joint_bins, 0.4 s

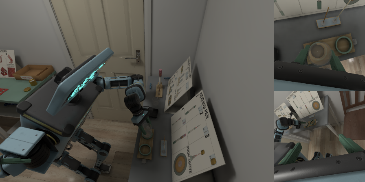R joints 121 135 -35 130 -25 80 8, 219 -376 325, 61 49 -62, 29 -87 -40, 110. L joints 114 32 -72 119 -116 93 61, 514 75 71, 42 -16 -89, -36 -93 -1, 56. Torso joints 307. Base. Camera 615 -440 782, -22 75 -62, 97 24 -5

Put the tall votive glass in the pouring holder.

128 128 128 128 128 128 128 255 128 128 128 128 127 128 128 176 128 128 128 128
